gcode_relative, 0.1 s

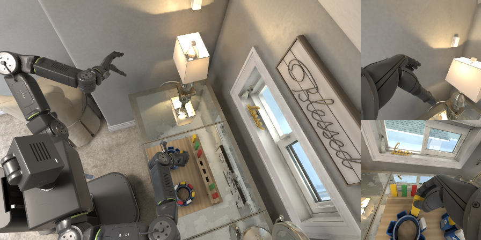R 566 -28 964, 27 42 -87, 85 -52 1, 7, tips 13 27 104, 20 47 105, 4 46 105, -8 35 47, -18 35 43. L 444 406 1199, 78 2 -62, -21 -94 -29, 81, tips 13 10 103, 18 -89 104, 3 -90 105, -11 -90 102, -24 -88 86. Base. Camera 364 -286 2045, 22 36 -91, 91 -41 6

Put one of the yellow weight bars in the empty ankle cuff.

T1 G91 G1 X0.3 Y0.0 Z-4.6 A0.0 B0.0 C0.0 S0.0
